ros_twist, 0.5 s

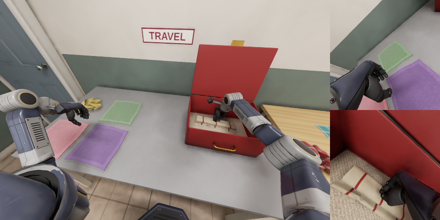R 697 -223 833, -22 2 -97, 97 -6 -23, 0, tips 14 42 123, 22 48 125, 3 47 124, -12 47 122, -27 49 109. L 404 513 982, 0 0 -100, -100 -1 0, 32, tips 15 -23 124, 20 -70 126, 4 -70 126, -12 -71 121, -27 -72 110. Base. Head 12 43. Camera 115 18 1407, 72 15 -68, 20 -98 0

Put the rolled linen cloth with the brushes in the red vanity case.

right_twist: {linear: {x: -0.042, y: 0.002, z: 0.000}, angular: {x: -0.01, y: 0.10, z: 0.02}}
right_gripper: {position: 0.000}
right_thumb: {thumb_x: 0.000, thumb_y: 0.000, thumb_z: 0.000}
right_index: {index_x: 0.000, index_y: 0.000, index_z: 0.000}
right_middle: {middle_x: 0.000, middle_y: 0.000, middle_z: 0.000}
right_ring: {ring_x: 0.000, ring_y: 0.000, ring_z: 0.000}
right_little: {little_x: 0.000, little_y: 0.000, little_z: 0.000}
left_twist: {linear: {x: 0.000, y: 0.001, z: 0.000}, angular: {x: 0.00, y: 0.00, z: 0.00}}
left_gripper: {position: 0.032}
left_thumb: {thumb_x: 0.000, thumb_y: 0.000, thumb_z: 0.000}
left_index: {index_x: 0.000, index_y: 0.000, index_z: 0.000}
left_middle: {middle_x: 0.000, middle_y: 0.000, middle_z: 0.000}
left_ring: {ring_x: 0.000, ring_y: 0.000, ring_z: 0.000}
left_little: {little_x: 0.000, little_y: 0.000, little_z: 0.000}
cmd_vel: {linear: {x: 0.000, y: 0.000}, angular: {z: 0.000}}
head: {pan: 0.00, tilt: 0.00}
